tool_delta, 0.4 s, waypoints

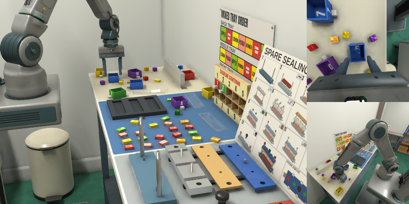R -197 525 1762, 1 100 -7, -99 0 -17, 56. Base. Camera 558, -1 36 93, 100 3 0

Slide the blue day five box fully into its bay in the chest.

R500501509500500500500 B500500500
